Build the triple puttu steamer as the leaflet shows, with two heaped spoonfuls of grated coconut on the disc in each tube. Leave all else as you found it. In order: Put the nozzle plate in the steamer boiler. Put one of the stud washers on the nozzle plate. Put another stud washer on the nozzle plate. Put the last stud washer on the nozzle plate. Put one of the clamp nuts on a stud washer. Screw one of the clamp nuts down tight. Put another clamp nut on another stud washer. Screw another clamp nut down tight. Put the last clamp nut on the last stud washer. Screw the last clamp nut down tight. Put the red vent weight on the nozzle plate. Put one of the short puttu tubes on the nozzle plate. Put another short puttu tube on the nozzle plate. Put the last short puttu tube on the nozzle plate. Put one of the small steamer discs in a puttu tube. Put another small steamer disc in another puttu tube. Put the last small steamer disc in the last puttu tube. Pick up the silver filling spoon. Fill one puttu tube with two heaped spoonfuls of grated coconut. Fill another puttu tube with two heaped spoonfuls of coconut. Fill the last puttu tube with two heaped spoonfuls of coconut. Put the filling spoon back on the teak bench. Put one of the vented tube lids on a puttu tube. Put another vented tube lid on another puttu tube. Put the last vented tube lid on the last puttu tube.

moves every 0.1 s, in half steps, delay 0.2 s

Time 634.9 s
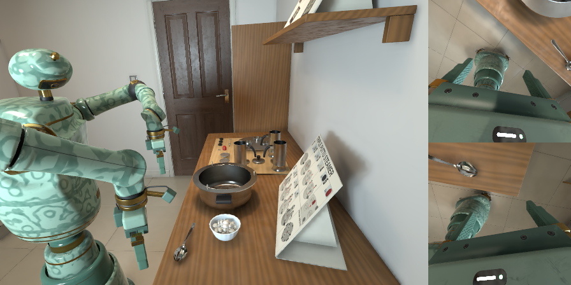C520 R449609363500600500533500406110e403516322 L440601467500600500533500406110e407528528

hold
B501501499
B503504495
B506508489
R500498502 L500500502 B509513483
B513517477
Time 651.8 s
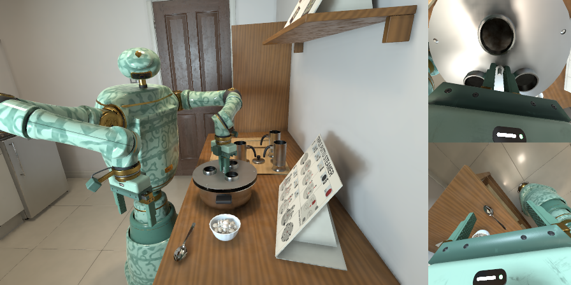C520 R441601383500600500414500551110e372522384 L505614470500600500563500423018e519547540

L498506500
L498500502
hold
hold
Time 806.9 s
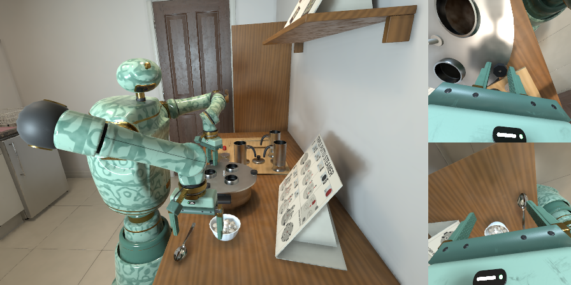C520 R483611376500600500402500517110e421525355 L491615498500600500422500563036e500553569

L498500500500430502500
L498500500500474500500
hold
hold
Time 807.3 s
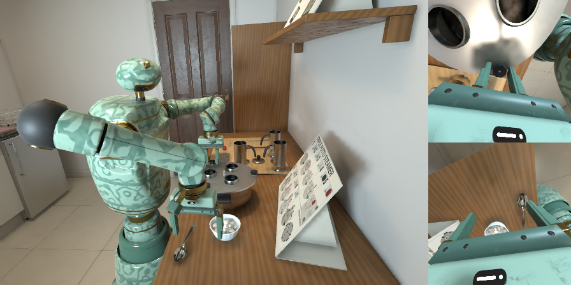C520 R483611376500600500401500517110e421525355 L491615498500600499400500504036e500556570

L500498500500500500464
hold
hold
hold
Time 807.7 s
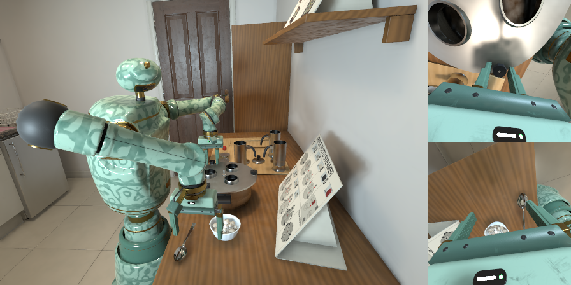C520 R483611376500600500401500517110e421525355 L491615498500600499400500504026e500556570

L500500500500510500500
L500500500500550500500
L500500500500592500500
L500500500500614500500
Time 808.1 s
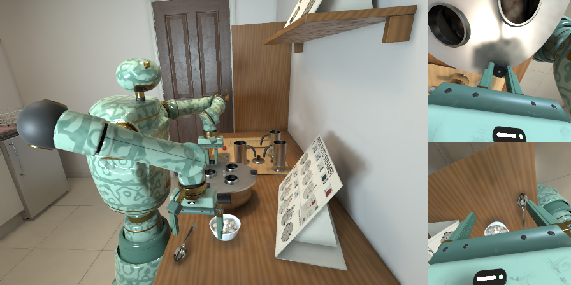C520 R482611376500600500401500517110e421525355 L491615498500600500402500519026e500555570

L500500500500618498500
L500500500498620498500
L500500500498620498500
L500500500498620498500
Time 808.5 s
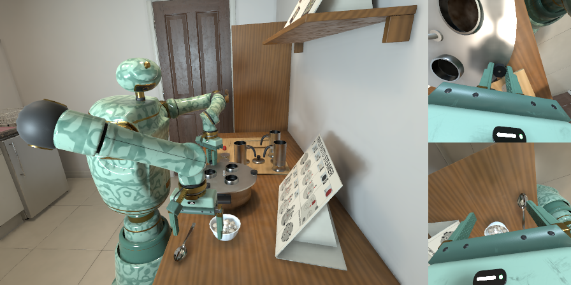C520 R483611376500600500401500517110e421525355 L491615498499600500460500591026e500549569

L500500500498618498500
L500500498498620500500e496470496
L500500498498620500500
L500500498498620500500
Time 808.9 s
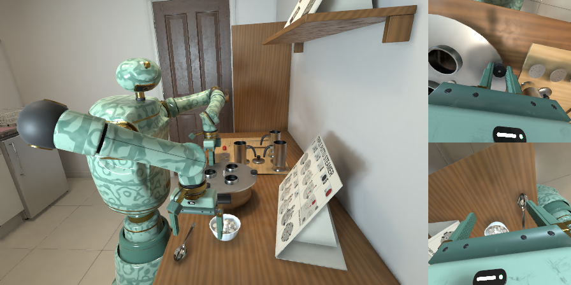C520 R482611376500600500402500517110e421525355 L491615498500600501545499589026e499543568

L500500498496618500500
L500500498496620500500
L500500498498620500500
L500500498498618502500
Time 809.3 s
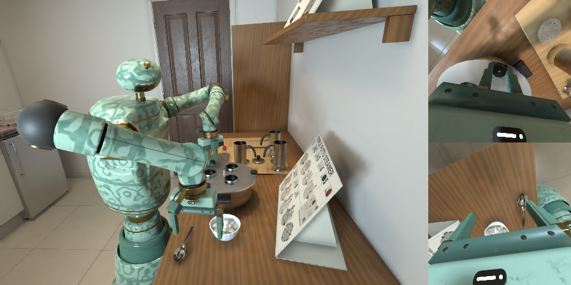C520 R482611376500600500401500517110e421525355 L491615498500600500594500533026e498538566

L500500498498620502500
L498500498498620502500
L498500498498612502500
L498500498498572502500
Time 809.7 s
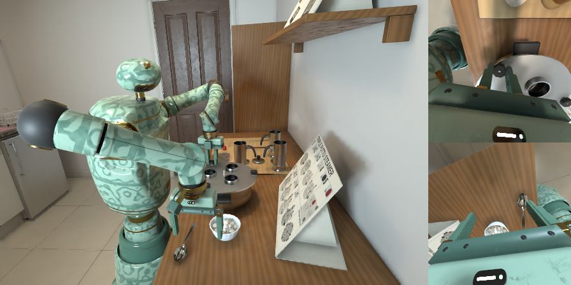C520 R483611376500600500402500517110e421525355 L492615498500600500580500440026e497535565

hold
hold
hold
L498500498498532500500
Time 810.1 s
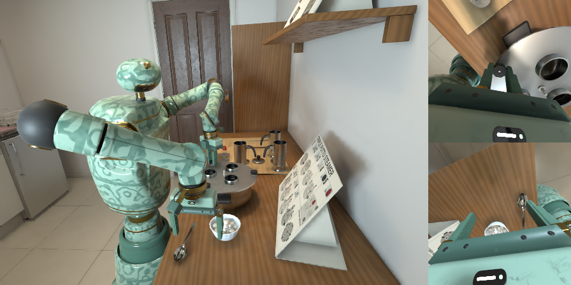C520 R483611376500600500402500517110e421525355 L492615498500600500566500424026e497534565

L498500498498562500500e496488496
L498500498498574500500
L498500498498570502500
L498500500498546502500
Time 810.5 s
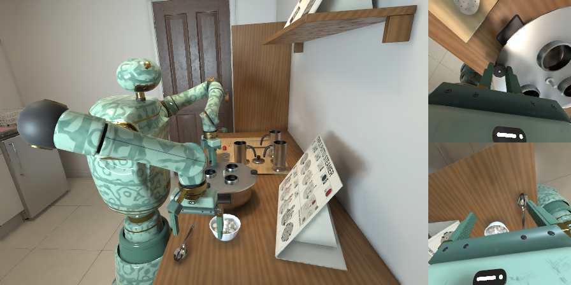C520 R483611376500600500401500517110e421525355 L492615498500600500528500404026e496532564

hold
hold
hold
L498500500498534500500
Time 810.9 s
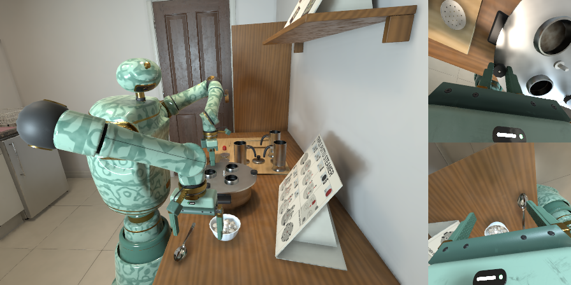C520 R483611376500600500402500517110e421525355 L492615498500600500515500401026e496531564

L498500500498566500500
L498500500498580502500
L498500500498576502500
L498500500498548502500
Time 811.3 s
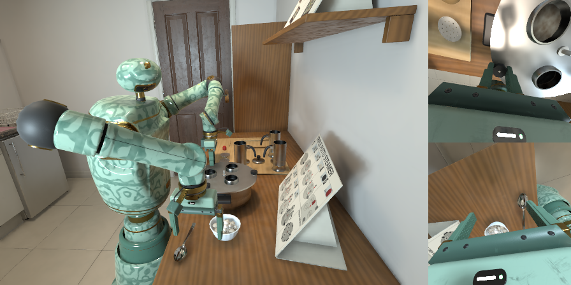C520 R483611376500600500402500517110e421525355 L492615498500600501477501403026e496530563

L498500500498518502500
hold
hold
L498500500498526502500
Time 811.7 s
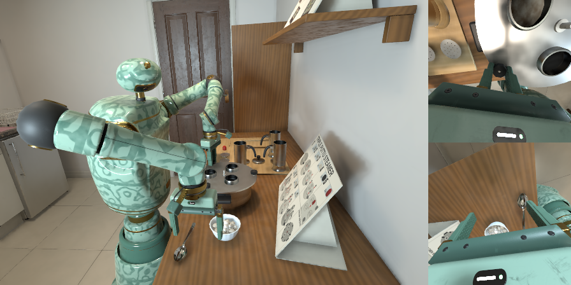C520 R483611376500600500401500517110e421525355 L492615498501600500456501410026e496529563

L498500500498554502500
L498500500498566502500
L498500500498562502500
L498500500498540502500
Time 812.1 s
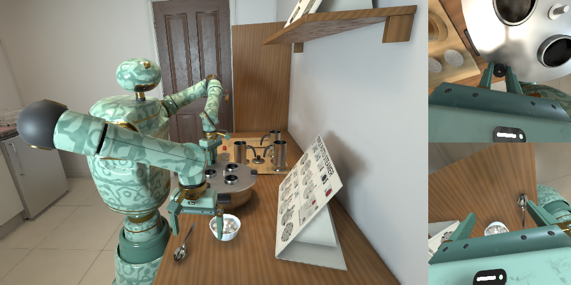C520 R483611376500600500401500517110e421525355 L492615498501600500426501432026e496529563

hold
hold
hold
L498500500500500502510
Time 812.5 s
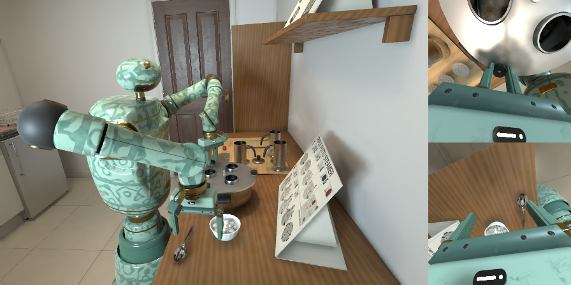C520 R483611376500600500401500517110e421525355 L492615498501600500419501442026e495528563

hold
hold
hold
hold
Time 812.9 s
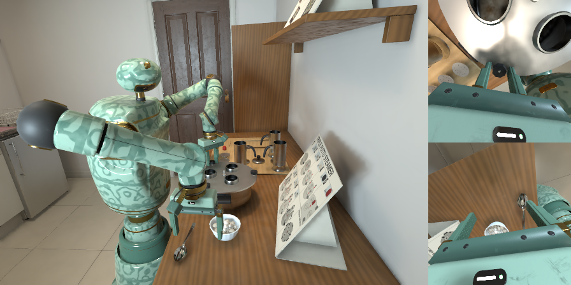C520 R483611376500600500402500517110e421525355 L491615498500600500419500442036e496528563

hold
L500500502500456500500
L500500502500412500500
L500500500500394500500
L500498500500394500500e502506504
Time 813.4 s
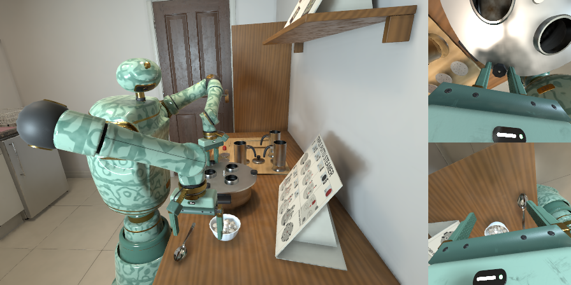C520 R483611376500600500402500517110e421525355 L491615498500600500433500425036e496530563

L500498500500392500500
L500500500500392500500
L500500500500390500500
L500498500500400500500
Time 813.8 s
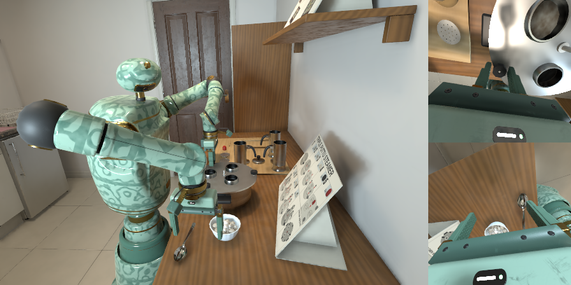C520 R482611376500600500401500517110e421525355 L492615498500600500516500401036e496532564

L498498500500438500500
L498500502500476500500
hold
hold
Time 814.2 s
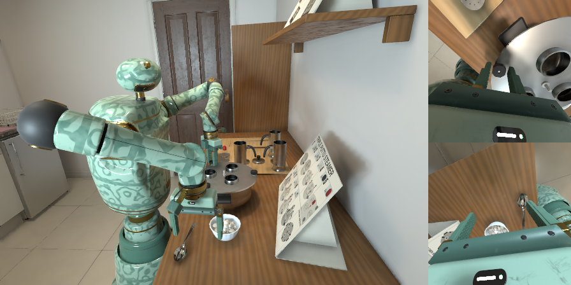C520 R483611376500600500401500517110e421525355 L492615498500600500560500420036e497533565

L500500500500502500464
hold
hold
hold
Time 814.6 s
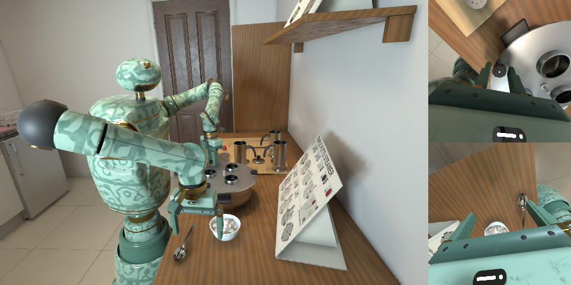C520 R483611376500600500401500517110e421525355 L492615498500600500560500420026e497533565

L500498500500508500500
L500498500498548500500
L500498500498584500500
L498498500498566500500
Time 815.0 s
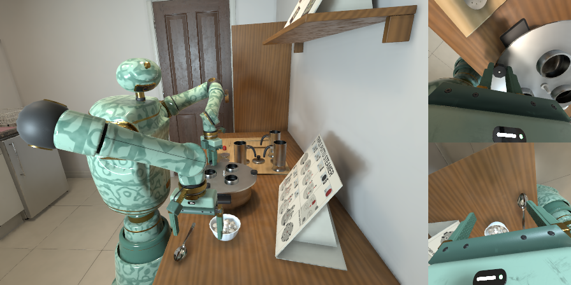C520 R483611376500600500401500517110e421525355 L492615498500600500548500412026e497533565

L498498500498530500500
hold
hold
hold
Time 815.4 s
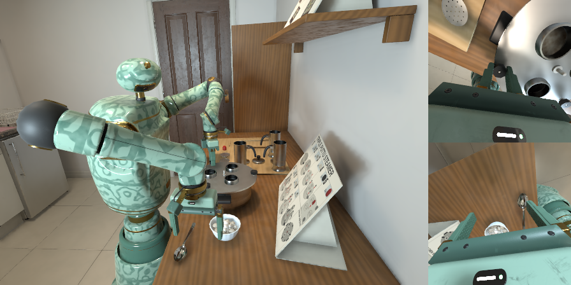C520 R483611376500600500402500517110e421525355 L492615498500600500521500402026e497532565

hold
L498498500500526500500
L498498500500544500500
L498498500500536500500
hold
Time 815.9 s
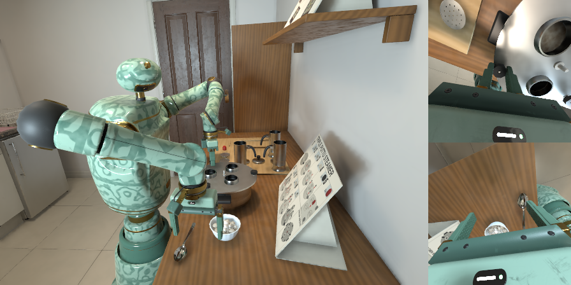C520 R483611376500600500401500517110e421525355 L492615498500600500507500400026e496532564

hold
hold
hold
L498498500498526500500
L498498500498546500500
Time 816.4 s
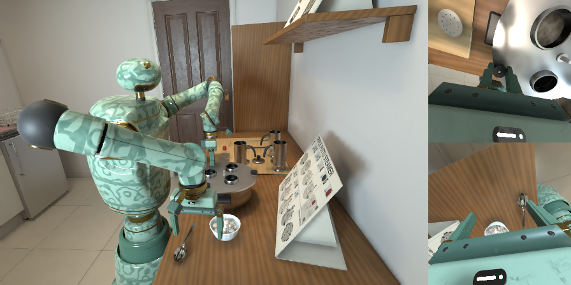C520 R483611376500600500401500517110e421525355 L492615498500600500501500400026e496531564

L498500500500538500500
hold
hold
L498500500500506500510
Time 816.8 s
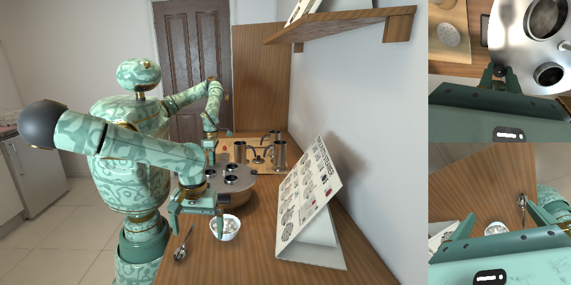C520 R483611376500600500401500517110e421525355 L492615498500600500481500402026e496531564

hold
hold
L498498500500502500500
hold
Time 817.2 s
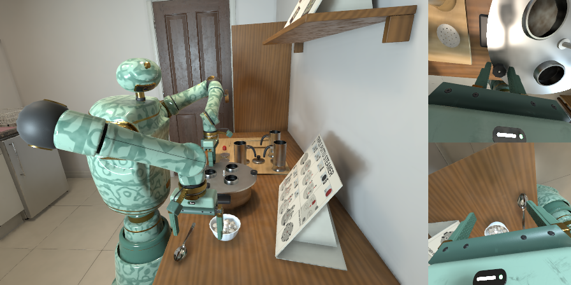C520 R483611376500600500402500517110e421525355 L492615498500600500479500402036e496531564

hold
L500500502
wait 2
L500476500
L500456506500494500500
L505454537500468500500e472470546
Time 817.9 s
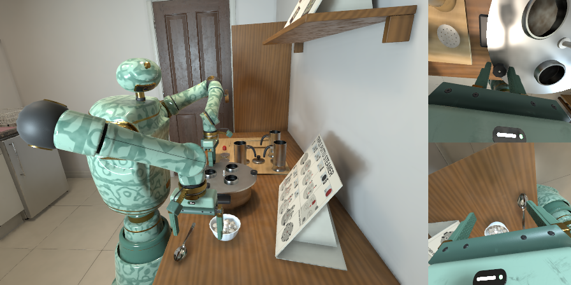C520 R483611376500600500402500517110e421525355 L492613498500600500479500402036e496530564

L510468573500438500508
L516484606500414500500
L518496624500400500500
L518504632502394500500
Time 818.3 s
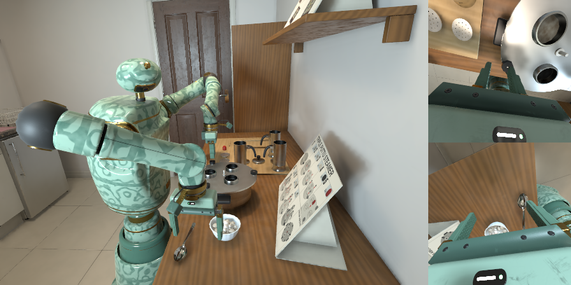C520 R483611376500600500402500517110e421525355 L493606509500600499510499400044e488527580

L517510634502392500500
L518514632502392500500
L520518632502392500500e408574597
L519522634502392500500e407586581
